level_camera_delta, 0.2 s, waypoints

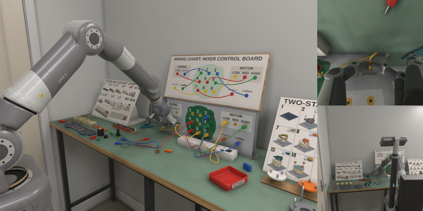R 39 357 1102, 29 84 45, -76 -8 64, 4, tips 0 -15 159, 30 110 169, 0 12 161, -30 126 155. Base. Camera 416, 0 22 98, 100 1 0

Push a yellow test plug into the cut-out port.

R507502507500500500496t500516490i500501500m500476484r500500500
